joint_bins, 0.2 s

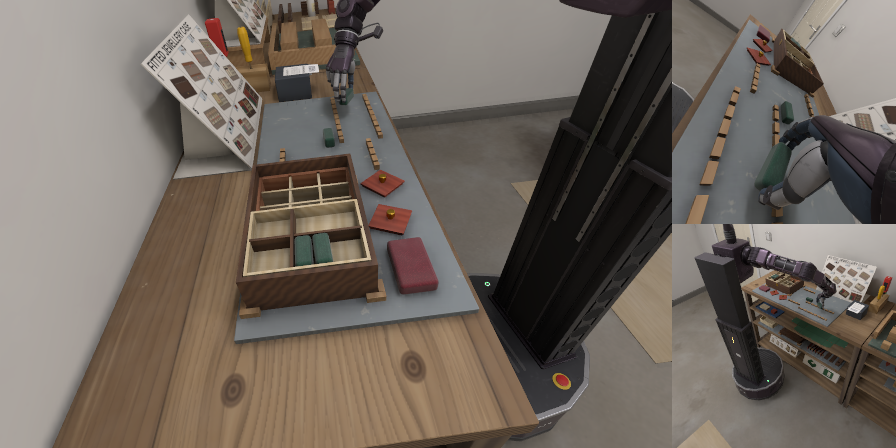R joints 43 82 -87 69 153 -46 -106, 347 -471 936, 0 0 -100, 62 79 0, 59, tips 13 3 105, 20 74 105, 5 74 105, -8 34 55, -18 33 49. Torso joints 827. Base. Camera 600 443 1319, -15 -72 -68, -96 27 -7

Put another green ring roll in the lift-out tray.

139 141 136 162 100 133 160 136 128 128 128 127 126 128 128 128 128 128 128 127 128 128 127 128 128 128 128
